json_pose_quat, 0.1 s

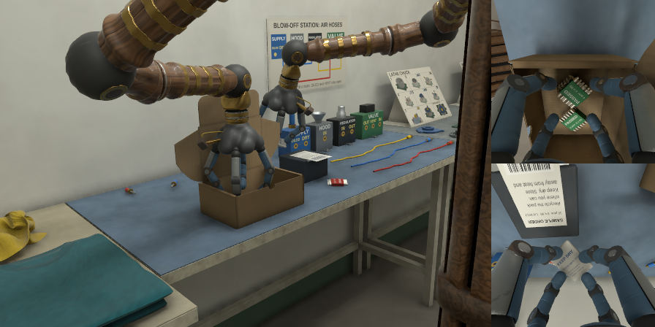R 731 -255 134, 34 -1 -94, 69 68 24, 54, tips 0 -38 178, 27 0 177, 0 35 178, -31 0 178. L 560 45 66, 0 0 -100, 71 70 0, 84, tips 0 52 179, 51 0 179, 0 -52 179, -51 0 179. Base. Camera -273 712 436, 74 -61 -27, -65 -76 -4
{"right": {"position": [0.731, -0.255, 0.134], "rotation": [0.161, 0.393, 0.903, 0.062], "gripper": 0.054, "thumb": [0.000, -0.038, 0.178], "index": [0.027, 0.000, 0.177], "middle": [0.000, 0.035, 0.178], "ring": [-0.031, 0.000, 0.178]}, "left": {"position": [0.560, 0.045, 0.066], "rotation": [0.000, 0.387, 0.922, 0.000], "gripper": 0.084, "thumb": [0.000, 0.052, 0.179], "index": [0.051, 0.000, 0.179], "middle": [0.000, -0.052, 0.179], "ring": [-0.051, 0.000, 0.179]}, "base": [0.000, 0.000, 0.000]}

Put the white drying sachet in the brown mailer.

{"right": {"position": [0.683, -0.274, 0.145], "rotation": [0.199, 0.389, 0.897, 0.070], "gripper": 0.039, "thumb": [0.000, -0.032, 0.175], "index": [0.016, 0.000, 0.172], "middle": [0.000, 0.024, 0.174], "ring": [-0.021, 0.000, 0.173]}, "left": {"position": [0.560, 0.046, 0.100], "rotation": [0.006, 0.383, 0.924, 0.001], "index": [0.052, 0.000, 0.179], "ring": [-0.052, 0.000, 0.179]}}
